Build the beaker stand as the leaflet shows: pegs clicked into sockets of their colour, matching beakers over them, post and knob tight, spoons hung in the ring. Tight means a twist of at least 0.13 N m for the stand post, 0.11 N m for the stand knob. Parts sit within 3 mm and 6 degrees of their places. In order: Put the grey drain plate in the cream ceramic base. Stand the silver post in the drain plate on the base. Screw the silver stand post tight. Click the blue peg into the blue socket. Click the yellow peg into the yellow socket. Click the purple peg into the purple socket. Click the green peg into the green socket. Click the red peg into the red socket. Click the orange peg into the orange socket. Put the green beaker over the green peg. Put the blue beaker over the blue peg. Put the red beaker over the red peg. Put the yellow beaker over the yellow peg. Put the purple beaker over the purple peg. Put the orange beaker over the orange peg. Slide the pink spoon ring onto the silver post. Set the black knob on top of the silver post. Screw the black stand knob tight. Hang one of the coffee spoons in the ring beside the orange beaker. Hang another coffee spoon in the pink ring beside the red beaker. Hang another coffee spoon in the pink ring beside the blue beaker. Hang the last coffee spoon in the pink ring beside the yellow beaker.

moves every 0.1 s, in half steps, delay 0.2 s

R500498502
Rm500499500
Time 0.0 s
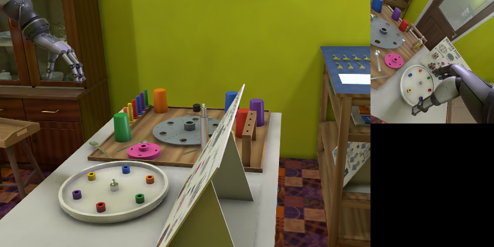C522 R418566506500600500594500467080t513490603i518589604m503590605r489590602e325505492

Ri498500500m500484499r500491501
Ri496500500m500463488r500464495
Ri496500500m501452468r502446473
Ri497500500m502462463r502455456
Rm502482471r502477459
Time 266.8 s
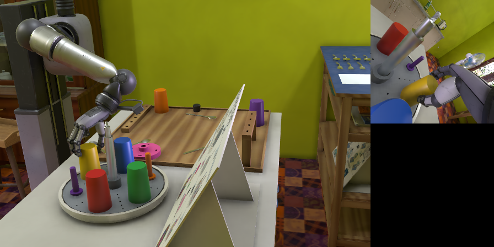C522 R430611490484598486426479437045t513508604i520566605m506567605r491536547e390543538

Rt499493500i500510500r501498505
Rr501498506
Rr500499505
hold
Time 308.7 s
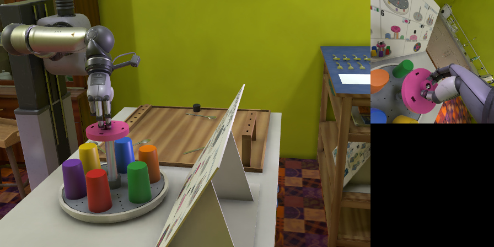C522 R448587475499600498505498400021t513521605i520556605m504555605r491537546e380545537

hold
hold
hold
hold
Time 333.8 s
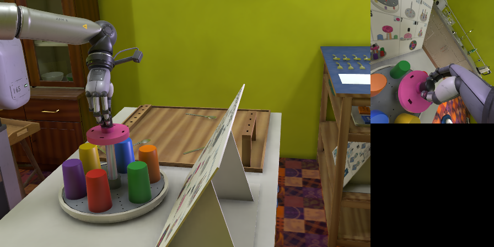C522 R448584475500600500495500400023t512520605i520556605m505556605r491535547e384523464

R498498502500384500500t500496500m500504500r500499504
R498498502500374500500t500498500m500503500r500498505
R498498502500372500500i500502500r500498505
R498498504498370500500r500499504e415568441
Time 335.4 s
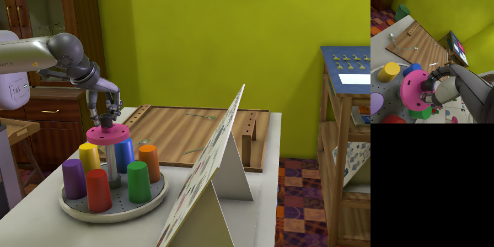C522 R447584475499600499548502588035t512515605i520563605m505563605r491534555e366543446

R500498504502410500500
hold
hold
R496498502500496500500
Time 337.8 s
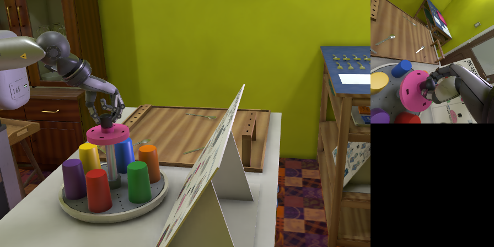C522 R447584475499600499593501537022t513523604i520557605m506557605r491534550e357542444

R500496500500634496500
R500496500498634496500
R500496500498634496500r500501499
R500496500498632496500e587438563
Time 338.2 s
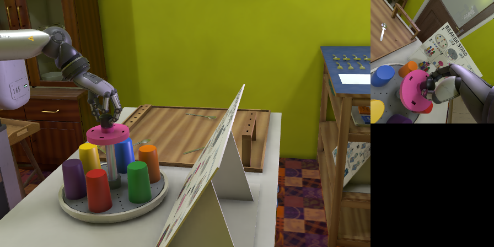C522 R447584476498600500593501463021t513523604i520557605m506557605r491535548e359536447

R500496500500632496500
R500496500500632498500
R498498500498632498500e590478571
R498498502498624500500e580478574
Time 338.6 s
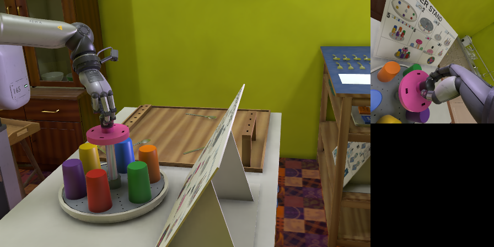C522 R448584475500600501542501409022t514522604i520556605m506556605r491536547e372525456

R498496502498588500500
R498496502500548500500
hold
hold
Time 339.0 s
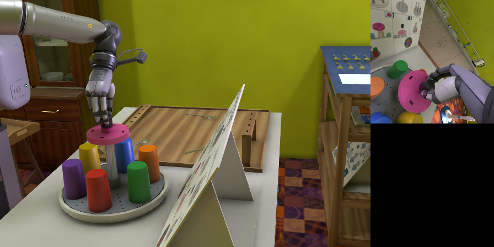C522 R448584475500600500479500402022t513521604i520556605m506556605r491536547e386521468

hold
hold
R496496500500498498500t500505499i500498499m500498499
R496496500500496498500t500499500i500499500m500499500
R496496500498488498500t500498500i500502500m500502500
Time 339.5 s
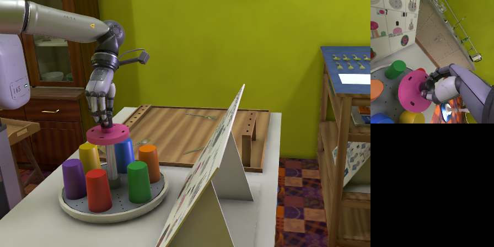C522 R448584475500600500475500403022t513521604i520556605m506556605r491536547e387521469

R498496502498474500500t500498500i500503500m500503500
R498498502500442500500t500497500i500505500m500505500
R498498502500408502500t500497500
R498498500500384500500i500503500m500503500e423512438
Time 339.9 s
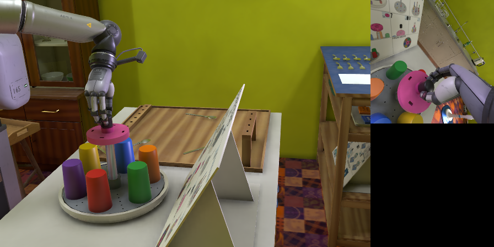C522 R448583475500600500485500401027t513518604i520558605m506558605r491536547e385520468

R498498502500374500500t500499500i500502500m500502500r500499503
R498498504500372500500i500502500m500502500r500498505
R498498504498372500500r500498506e410560427
R498498504498372500500r500499505
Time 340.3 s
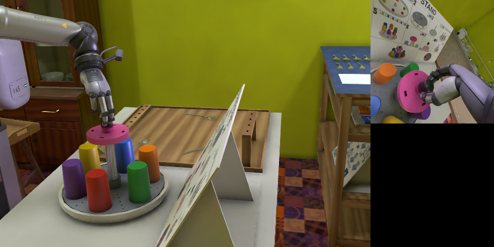C522 R448583475500600501547501412033t513516604i520562605m506562605r491535549e374521460

R498498502498372500500
R500498502500372498500r500500502
R500498502500370498500
R502498502500370498500e482552480
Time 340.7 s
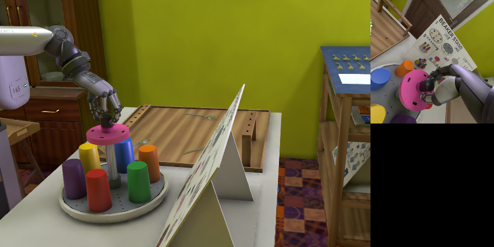C522 R447583475499600500594501467034t513516604i520563605m506563605r491534554e360531449

R502498500500370498500
R502498500500372498500
R502498502500370498500
R500498504500370498500
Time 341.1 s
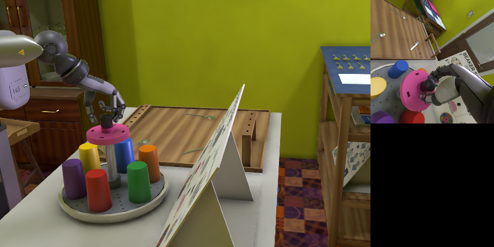C522 R447584475499600500592501540034t513516604i520563605m506563605r491534555e355540445

R501498506502368498500
R501496506502368498500e598500532
R501496506502370500500
R500498504502370500500
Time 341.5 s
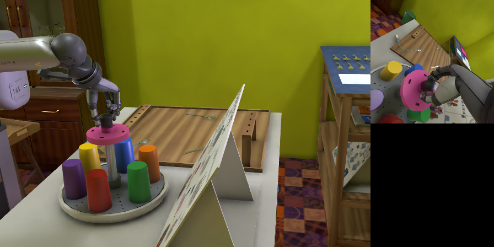C522 R447584475499600499540501591034t513516604i520563605m506563605r491534555e366541447

R500498504502378500500
R498498504502412500500
R498498504500452500500
hold
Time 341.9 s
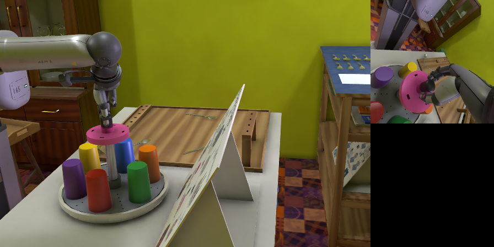C522 R448584475500600500469500595034t513516604i520563605m506563605r491534555e383541454

hold
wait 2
Rt500505500i500495500m500495500
R498498502500504500500
R498498502500506500500m500495500
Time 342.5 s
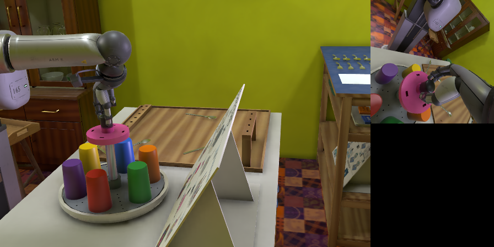C522 R448584475500600500457500590034t513516604i520563605m506563605r491534555e387541457

R498498500500512500500t500504500i500495500m500495500
R498498500500522500500t500504500i500495500m500495500
R498498502500538500500t500499500m499500500
R498498502500562500500t500502500i499499500m499498499e452508467
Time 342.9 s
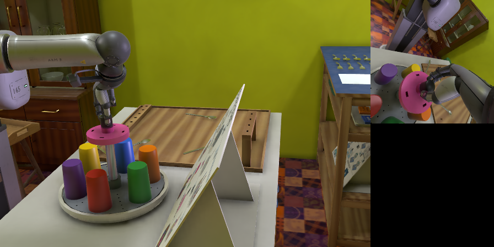C522 R448583475500600500460500592025t513520604i520557605m506558605r491534555e387541457

R500498500500590500500t501507498i499498499m499496498r500500499
R500498500500612500500t501510498m500495498r500500497
R500498500500626500500i499496499m500494498
R498498502500630498500i499494499
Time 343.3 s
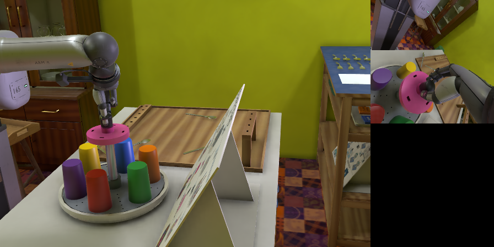C522 R447584475500600499490501600023t513521605i520556606m505558606r491534555e380541452

R500498502500630498500m500493498r500500498
R500498502502630496500i499494498r500500498e419502480
R500498502502630496500r500500498
R500498500502630496500
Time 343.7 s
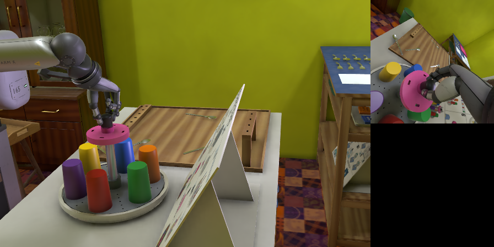C522 R447584475499600498559502580021t513523604i520557606m505558605r491534552e363541446

R500496500500630496500r500501498e483470508
R500496500500630498500
R500496500500632496500
R500496498498632496500t499507498m500494498r500501498e551430541
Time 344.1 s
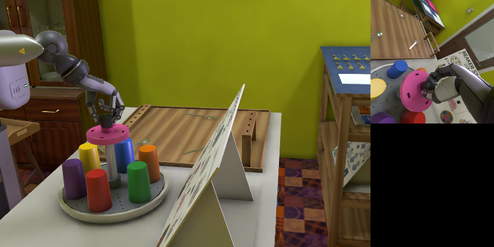C522 R447584476499600500598501519021t513523604i520557605m505557605r491534550e355539445

R500496498498632496500
R500496498496632498500
R498496498496632498500
R498496498496632498500e595454578
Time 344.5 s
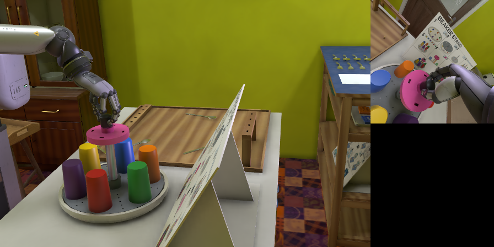C522 R448584476499600501585501447021t514523604i520556605m505557605r491535548e362528451

R498496498496632500500
R496496498498632500500
R496496500498630500500e584500567
R496496502496608500500t499510498i499497500m500497499r500501500
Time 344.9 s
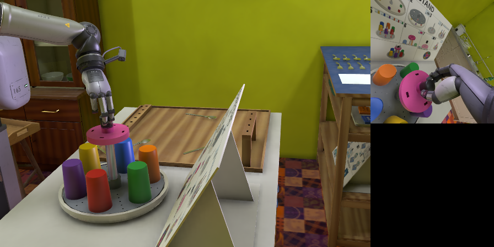C522 R448584475500600501525501403022t513521604i520555605m505556605r491535547e377519463

R496496502496568502500
hold
hold
R494496503500502500500
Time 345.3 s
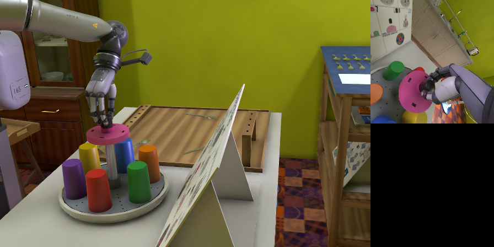C522 R448584475500600500463500407022t512521604i520555605m505556605r491536547e388519472

hold
hold
R494496501500498500500t500507498i500497499m500497499
R494496501500494500500t500502500i500499500m500499500
R494496501500486500500t500499500i500501500m500501500
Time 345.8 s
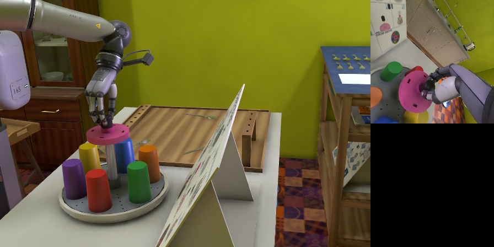C522 R448584475500600500458500409022t512521604i520555605m505556605r491536547e389519473

R494496501498472502500t500498500i500503500m500502500
R496498502498438502500t499497500i500504500m500504500
R498498502500404502500t499497500i500505500m500505500
R498498502500380500500t499496500i500505500m500505500r500499504e423498440
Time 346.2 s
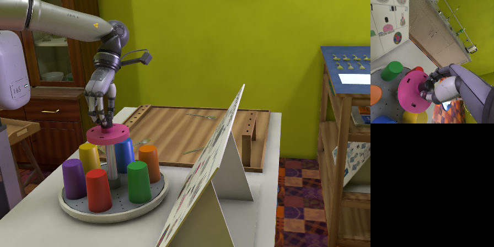C522 R448584475500600500465500406025t513519605i520556606m505557605r491536547e388519472

R498498502500370500500t500498500
R498498502500366500500r500499504
R498498504500366500500t500501500r500499504e403550418
R498498504500366500500r500499504
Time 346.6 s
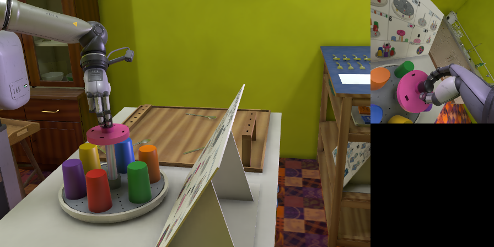C522 R447584475500600500525500403034t512515605i520562606m505563605r491535550e377518464

R498498504500366500500
R498498502498364500500
R500498502498364498500r500500501e447580453
R500498502500366498500
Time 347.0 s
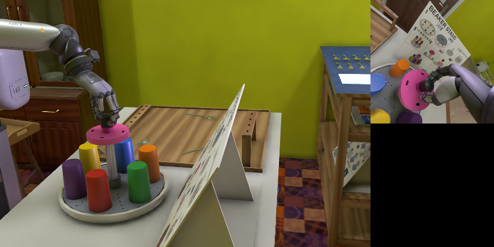C522 R447584475499600501586501448034t512516605i520563605m505563605r491534554e361527451

R502498500500370498500
R502498500500370498500
R502498502500366498500
R502498504502364498500
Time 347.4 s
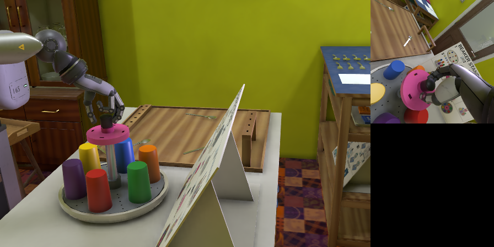C522 R447584475498600500597502523034t512516605i520563605m505563605r491534555e355538445

R500498504502362498500
R501496506504362498500e598504530
R501496506504364500500
R501498506502364500500
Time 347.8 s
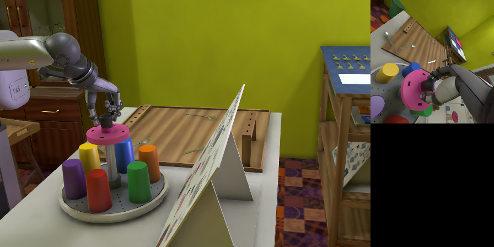C522 R447584475499600499554502584034t512516605i520563605m505563605r491534555e364540446

R500498504502368500500
R498498504502404500500
R498498504502446500500
hold
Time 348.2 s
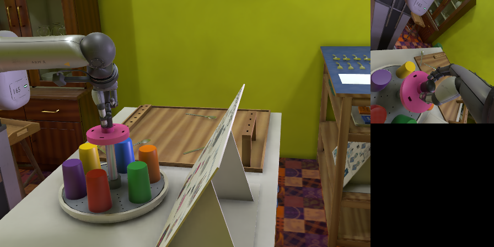C522 R447584475500600499479501598034t512516605i520563605m505563605r491534555e382540454

hold
hold
hold
Re500508496
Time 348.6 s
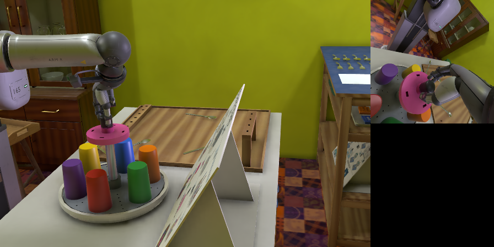C522 R447584475500600500457500590034t512516605i520563605m505563605r491534555e387540457

Re503516494
Re503524492
Re501526492
hold
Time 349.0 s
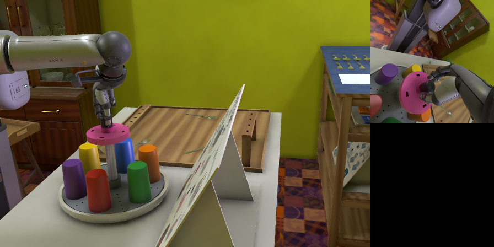C522 R447584475500600500457500590034t512516605i520563605m505563605r491534555e387541457

hold
hold
hold
Rt500505500i500495500m500495500
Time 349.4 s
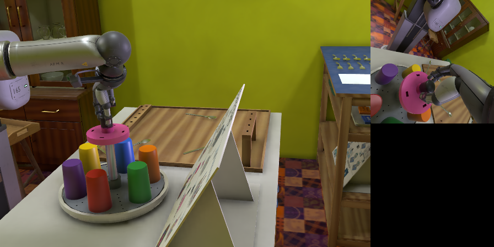C522 R447584475500600500457500590034t512516605i520563605m505563605r491534555e387544456

R500498502500502500500i500494500
R500498502498504500500t500505500m500494500
R500498502498510500500t500505500i500494500m500494500
R500498502500516500500t500505500i500494500m500494500e491508491
R500498502500530500500t500501500i500498500m500498500
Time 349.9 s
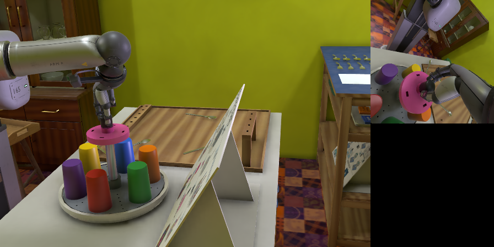C522 R447584475500600500458500591025t513520605i520557606m505558606r491534555e387544456

R500500502500548500500t501505498i499498499m500497498
R500500502500576500500t501510497i499496498m499495497r500500498
R498498502500602500500t501511497i499495498m499494497
R498498500500620498500r500500498
